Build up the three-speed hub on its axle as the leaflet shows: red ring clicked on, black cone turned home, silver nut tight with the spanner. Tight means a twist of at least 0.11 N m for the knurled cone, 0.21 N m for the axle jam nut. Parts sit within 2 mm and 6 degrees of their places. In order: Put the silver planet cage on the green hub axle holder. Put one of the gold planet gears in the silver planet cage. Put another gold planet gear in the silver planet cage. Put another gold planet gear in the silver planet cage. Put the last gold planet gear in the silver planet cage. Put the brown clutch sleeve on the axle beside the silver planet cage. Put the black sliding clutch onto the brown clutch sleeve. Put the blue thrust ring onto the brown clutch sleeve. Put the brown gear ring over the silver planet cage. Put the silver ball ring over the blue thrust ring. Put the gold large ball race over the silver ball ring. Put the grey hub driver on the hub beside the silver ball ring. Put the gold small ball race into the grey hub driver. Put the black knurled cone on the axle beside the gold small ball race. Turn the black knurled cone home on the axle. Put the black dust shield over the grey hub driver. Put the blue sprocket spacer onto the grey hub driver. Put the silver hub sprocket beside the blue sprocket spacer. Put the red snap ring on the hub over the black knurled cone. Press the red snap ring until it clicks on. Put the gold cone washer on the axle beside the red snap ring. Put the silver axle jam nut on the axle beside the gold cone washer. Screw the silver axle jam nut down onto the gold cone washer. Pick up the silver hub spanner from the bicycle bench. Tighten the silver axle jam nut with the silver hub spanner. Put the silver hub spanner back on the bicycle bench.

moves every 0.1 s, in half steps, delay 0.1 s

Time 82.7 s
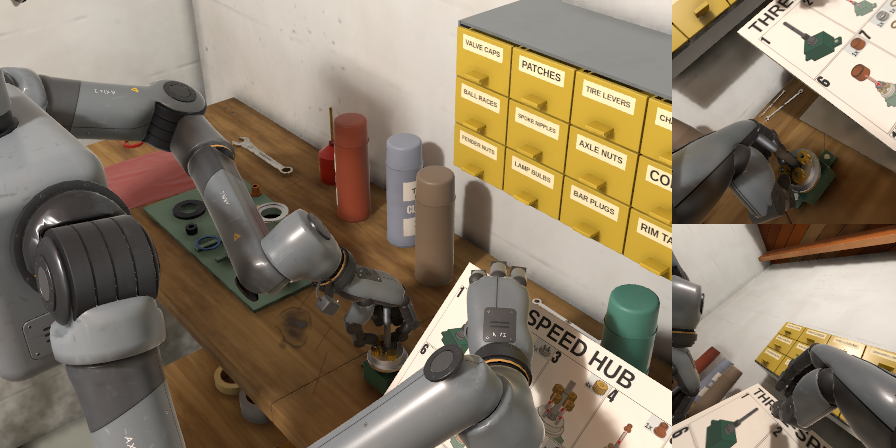C533 R541662450516556581509417556013t517532624i525561624m506561624r486561621e452684386 L509704483500600500408500461002t517468608i525442609m506456567r487459560e432641547

L493500496500464500500
L493500496500464500500
L494500497500464500500
L494500497500466500500
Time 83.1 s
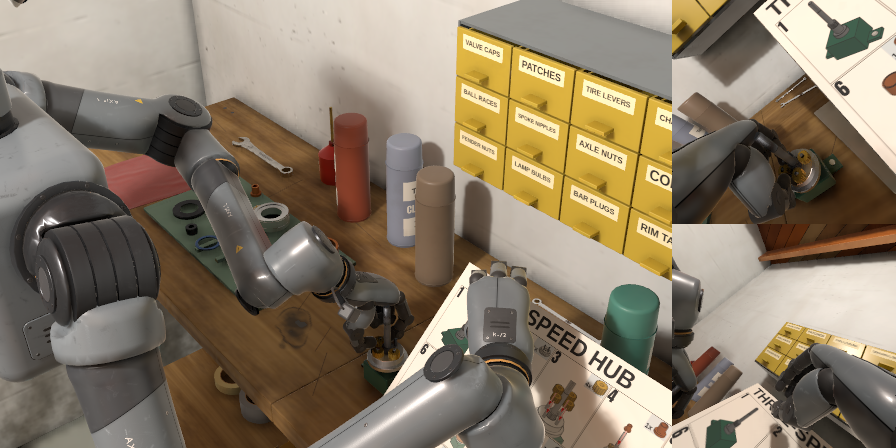C533 R541662450516556581509417556013t517532624i525561624m506561624r486561621e452684386 L507704483500600500423500437002t517468608i525442609m506456567r487459560e434645541

L494500497500480500500
hold
hold
Li500502500
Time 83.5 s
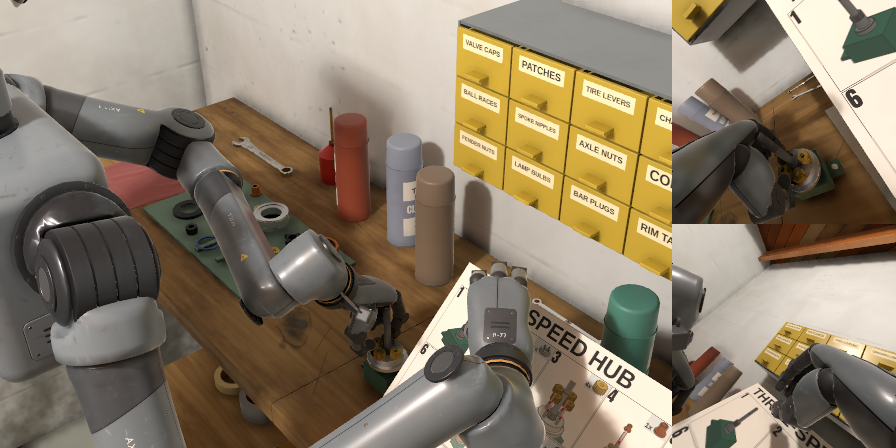C533 R541662450516556581509417555013t517532624i525561624m506561624r486561621e452684386 L507704482500600500434500425002t517468608i525442609m506456567r487459560e435647536

Lt500499500i500501500
Lt500501500i500499500
Lt500502500i500499499
Lt500503500i500498499
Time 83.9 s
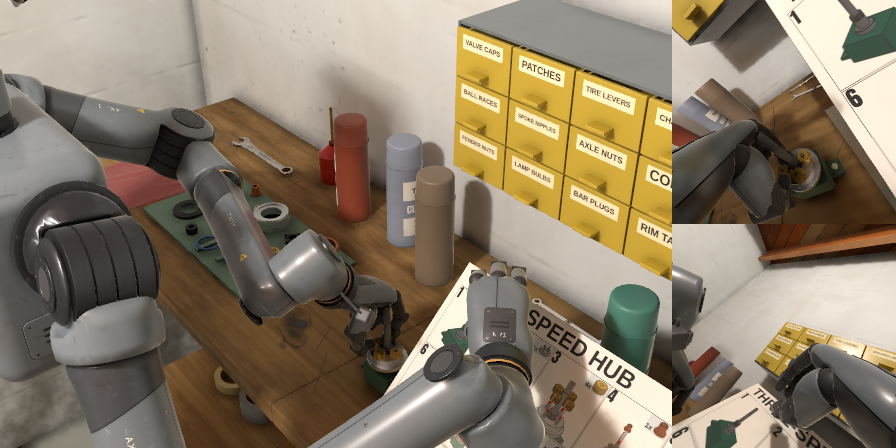C533 R541662450516556581509417555013t517532624i525561624m506561624r486561621e452684386 L506704482500600500434500425003t517468608i525442609m506456567r487459560e435647536

Lt500503500i500497500
Lt500503500i500497500
Lt500501500i500497500m500500503r500501503
Li500498500m500500506r500501505
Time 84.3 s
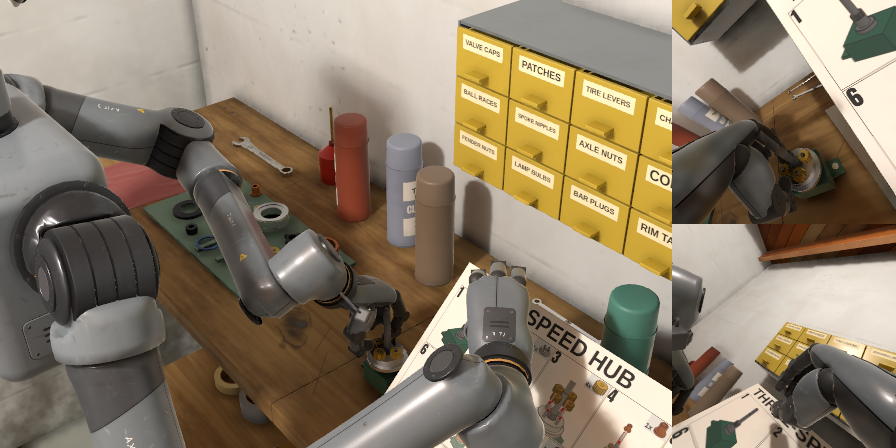C533 R541661450516556581509417556013t517532624i525561624m506561624r486561621e452684386 L506704482500600500434500425008t517471608i525439609m506456567r487459560e435647536

Lt500499500m500500506r500501505
Lm500500505r500500504
hold
hold
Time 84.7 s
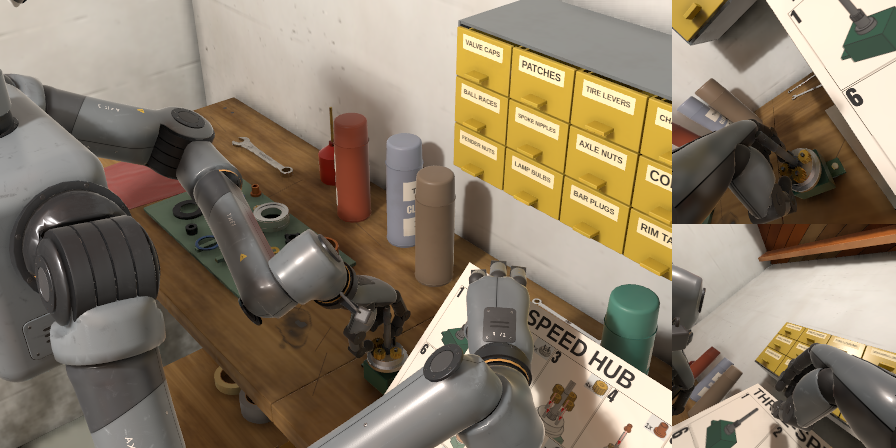C533 R541662450516556581509417556013t517532624i525561624m506561624r486561621e452684386 L506704482500600500434500425008t517471608i525437609m506456573r487460565e435647536

L500476500m500500501r500500501e506486503
L500450500e509478506
L500434500e511468508
L500430500e517446511
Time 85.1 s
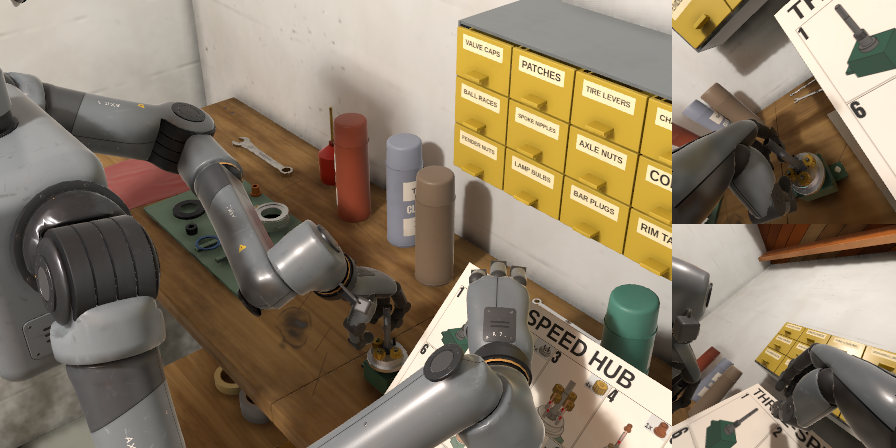C533 R541661450516556581509417556013t517532624i525561624m506561624r486561621e452684386 L506699482500600500434500425008t517471608i525437609m506456575r487460567e436645537

L500426500e521428510
L499426501e518416513
L497430503e514416511
L493434510t500502500i500497500e504424516
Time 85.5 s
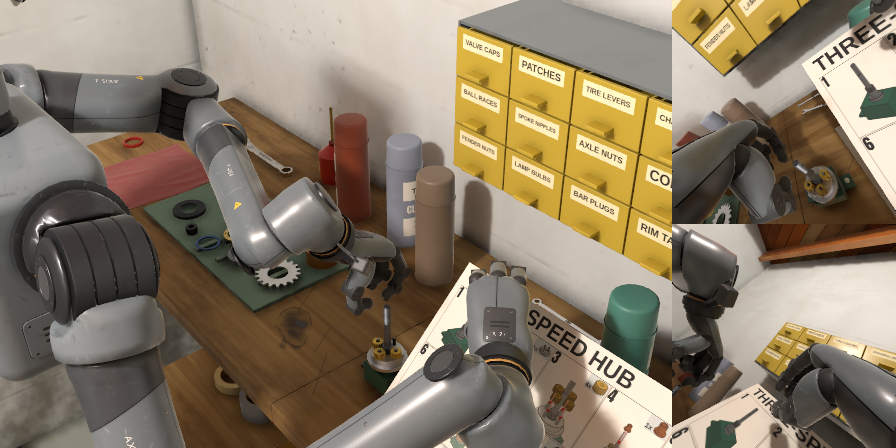C533 R541662450516556581509417555013t517532624i525561624m506561624r486561621e452684386 L506683482500600500434500425008t517471608i525437609m506456575r487460567e439630540

L482454527501508501500e486448534
L470476547500516500500t500502500e466470557
Re500500500 L458492571500522500500
L448500589500528500500
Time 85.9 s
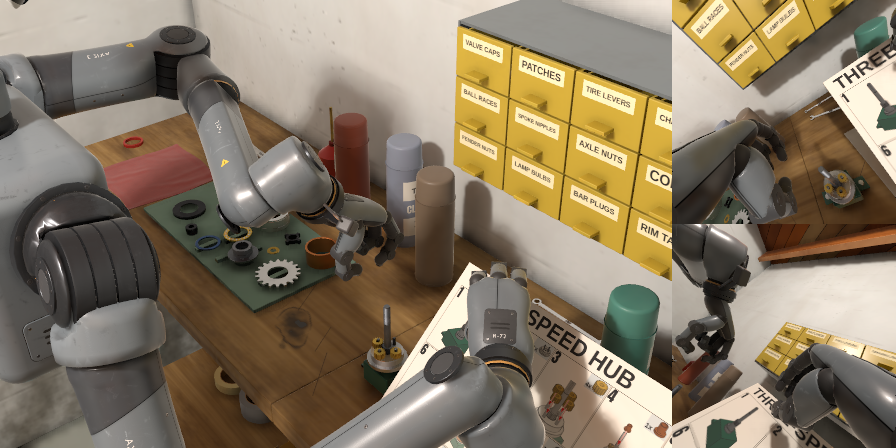C533 R541662450516556581509417555013t517532624i525561624m506561624r486561621e452685386 L503673488501600501429501429011t517473608i526434609m506456575r487460567e437618548

L444508593499530501500
L442516592500530503500
L444520591501530501500
L445522589500528500500
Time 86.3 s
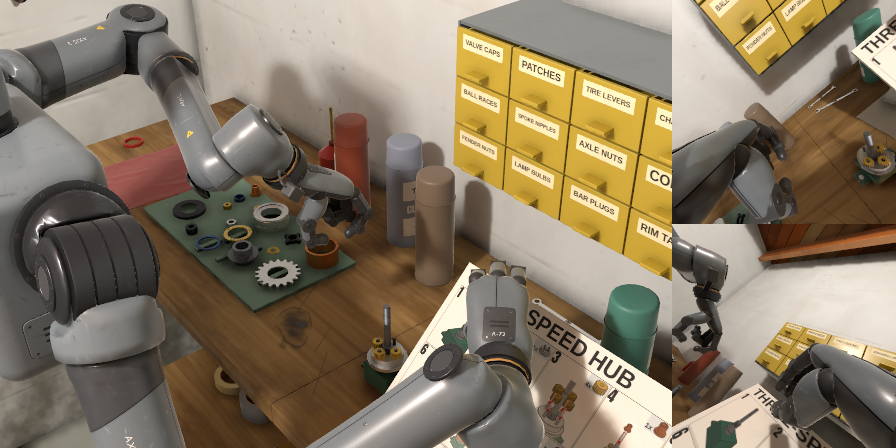C533 R541661450516556581509417556013t517532624i525561624m506561624r486561621e452684386 L492674508500600500416500446012t517473608i526434609m506456575r487460567e416616568

L447524591500528500500e371486544
L447524591500528500500e373480529
L445524592500530500500e371478516
L445526592500530500500e378474503
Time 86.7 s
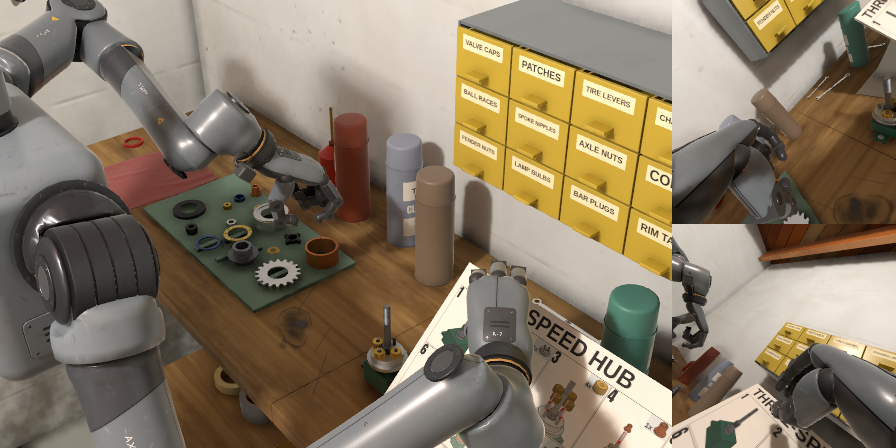C533 R541661450516556581509417555013t517532624i525561624m506561624r486561621e452684386 L480679528501600500406501466012t517473608i526434609m506456575r487460567e388614579

L447524591501528501500
L446522588500528500500
L446524588499528501500
L447524591499528501500
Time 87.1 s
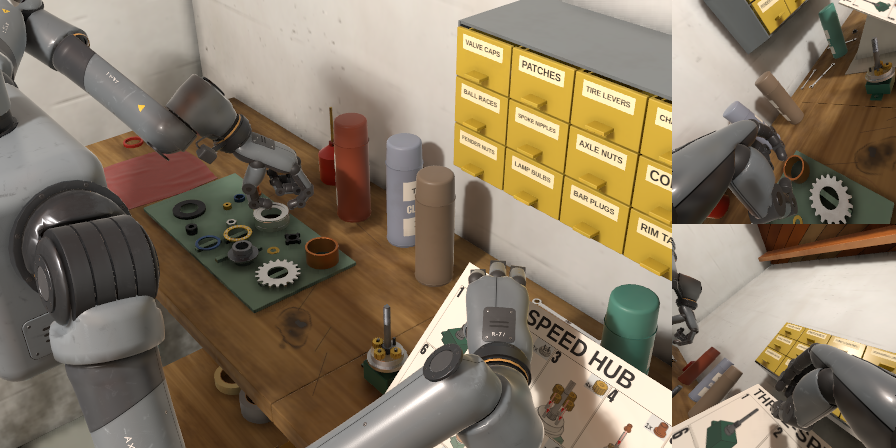C533 R541661450516556581509417555013t517532624i525561624m506561624r486561621e452684386 L468685548501600501401501488012t517473608i526434609m506456575r487460567e364608578

L448524592500530500500
L448524592501530501500
L449524588501528501500
L452522582501526501500
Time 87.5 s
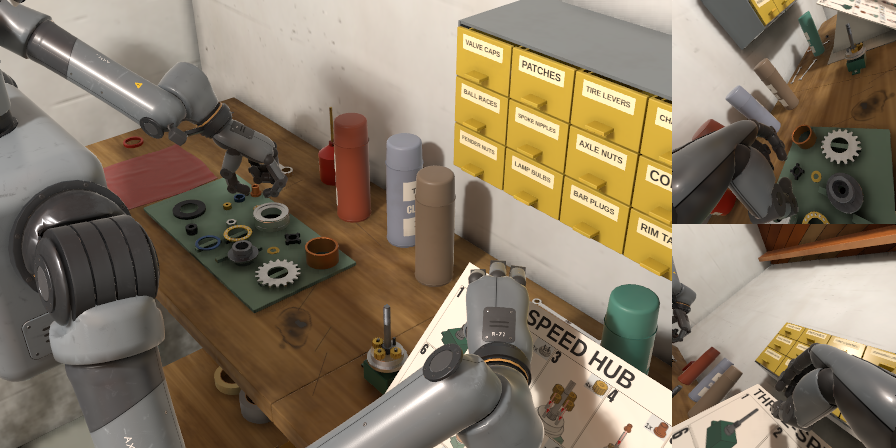C533 R541661450516556581509417555013t517532624i525561624m506561624r486561621e452684386 L457690569500600500401500510012t517473608i526434609m506456575r487460567e353602574

L451522584501526501500
L448522584501528501500
L451524578499528501500
L458524571499528501500
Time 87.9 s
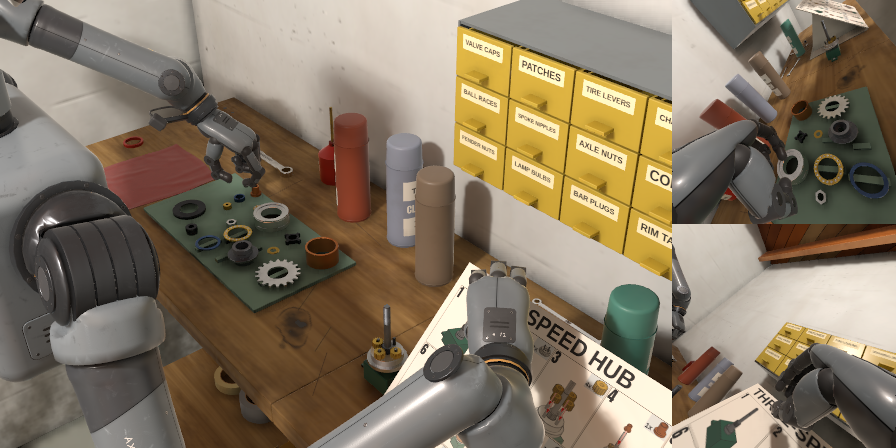C533 R541661450516556581509417555013t517532624i525561624m506561624r486561621e452684386 L446695587501600501405500530012t517473608i526434609m506456575r487460567e351601574

L469526551500520500500
L480532531500512500500
L489534517
L494532509501502501500
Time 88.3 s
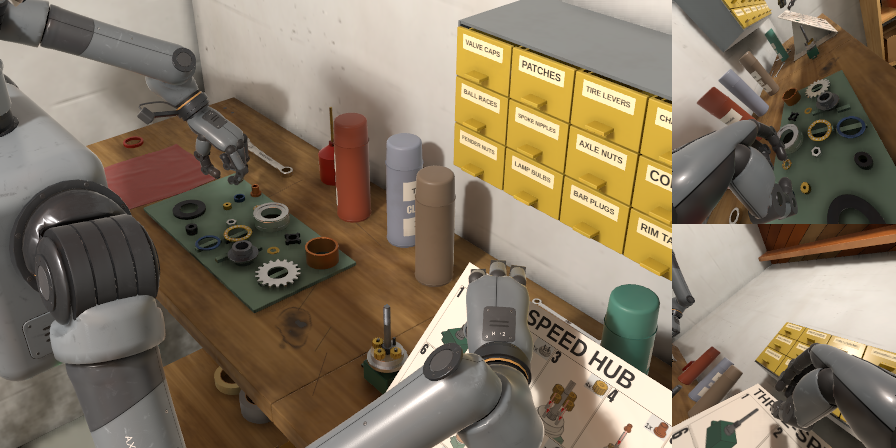C533 R541661450516556581509417556013t517532624i525561624m506561624r486561621e452684386 L439702599501600500410501544012t517473608i526434609m506456575r487460567e354606576

L497522503
hold
hold
L501500499
